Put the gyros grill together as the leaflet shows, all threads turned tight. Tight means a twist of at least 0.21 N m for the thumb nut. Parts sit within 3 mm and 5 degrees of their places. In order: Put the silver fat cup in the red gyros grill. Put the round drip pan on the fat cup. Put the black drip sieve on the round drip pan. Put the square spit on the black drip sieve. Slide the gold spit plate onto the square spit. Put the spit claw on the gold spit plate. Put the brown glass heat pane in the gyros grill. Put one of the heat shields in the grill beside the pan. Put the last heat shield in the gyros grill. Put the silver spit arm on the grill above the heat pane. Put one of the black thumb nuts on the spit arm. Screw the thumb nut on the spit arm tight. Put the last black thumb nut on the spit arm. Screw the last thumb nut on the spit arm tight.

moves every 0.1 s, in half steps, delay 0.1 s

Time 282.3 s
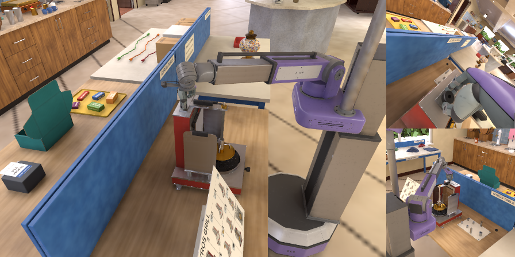C536 R491648507499600501498499600022t514528621i524564623m507565623r492528565l483531557e519602490

Rt502510497i499494499m499494498
R501498501499498499500t499500500i501500500m500501500r500500501
R501498501499496499500t500499500i500501500r500500501
R501498501500486500500r500500499
R501498501500452500500t500499500i499501500m500501500r500500499
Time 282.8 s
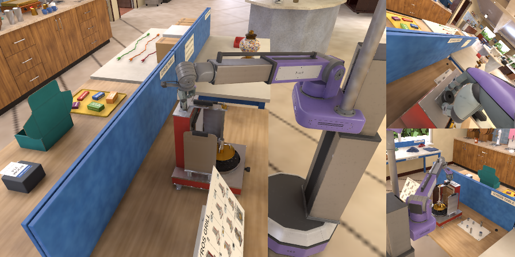C536 R491648507500600500496500600025t514526622i525566623m506567623r492528566l483531557e518601490

R501498501500414500500
R504498501500390500500t500495500i500504500m500504500
R504498501499386501500
R504496501499384501500t500497500i500505500m500504500r500500502l500500502
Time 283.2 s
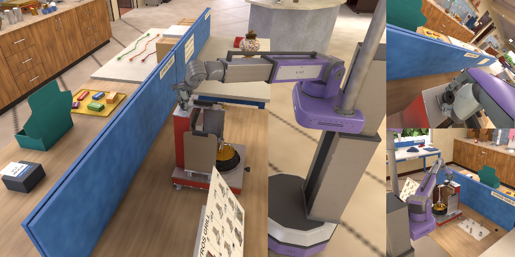C536 R491648507501600500450500586028t514525622i524567623m507568623r492528566l483531557e530602495

R503496503499384501500t501501500r499501506l500499505
R503496503497384503500l499500509
R501498504497386503500r500500505l500500506
R501498504497386503500r500501503
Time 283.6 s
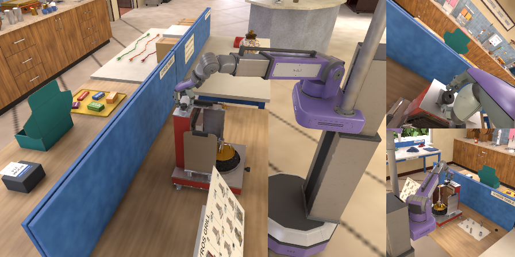C536 R491648507501600501403501525034t514523622i524572623m507572623r492529571l483530562e541602512

R503498503499384501500r500501503l500501502
R501496501499386501500r500501503l500501502
R500496503497384500500i499500500r500501503l500501502
R500498503497384500500r499501503l500501505
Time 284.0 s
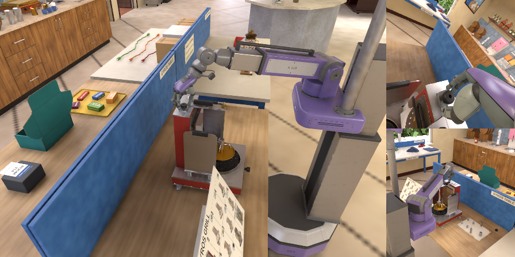C536 R491648507500600502414501450034t515523622i524572623m507572623r492530575l482531566e537602529

R500498503497390500500
R501496501497428500500
R501496501496468499500
hold
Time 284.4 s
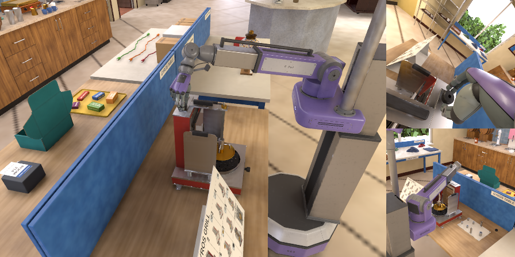C536 R491648507499600501465500406034t515523622i523572623m507572623r491531578l482532570e522602537

hold
R503498503500500500500
hold
Rt500503501i500494500m500495500
R501496501500502500500t500504501i500493500m500494500
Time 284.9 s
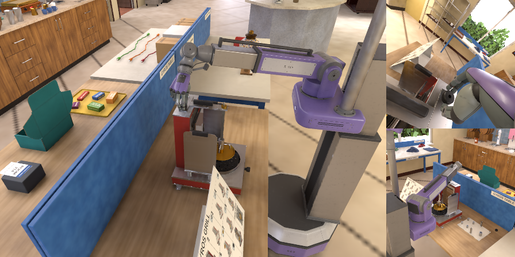C536 R491648507500600499468499405034t515523622i523572623m507572623r491531578l482532570e521602538

R501496501500504500500t500505500i500492499m500494499
R501498501500504500500t500506499i500492499m500494499
R503498503500506500500t500501500i500497500m500494500
R503498503500508500500t501505498i500497499m500498499
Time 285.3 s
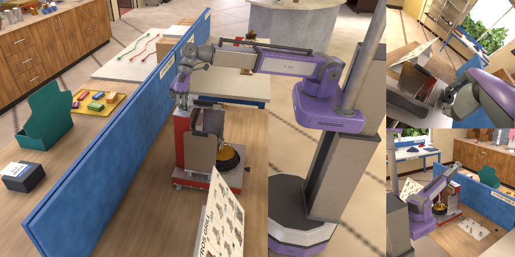C536 R491648507500600500466499406024t515526623i524566623m507566623r491531578l482532570e522602538

R503498503500532500500t502514496i499493499m499495498r501499497l501500498
R503498503500570500500t503521492i498489497m499491495r501499496l501499496
R504498501500600500500t503522492i498488497m499489496l502499496
R503498500501612501500t502519493m500491496r500499496l502499496
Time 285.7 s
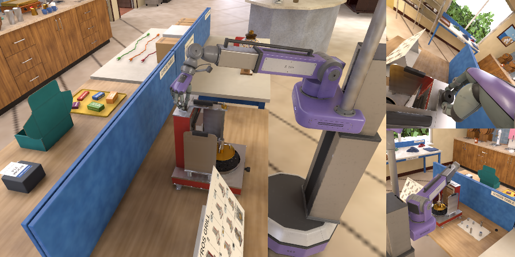C536 R491648507500600500438500421022t515528622i524565623m506566623r492530576l483531567e527602536

R503496500501614501500t503520493i498487497m500490496r500499496l501500496
R503496500501614501500i498488497r500499496l501499496
R501496501501612501500r500499496l501499496
R501498501501612501500t504521493r500499496l501500496
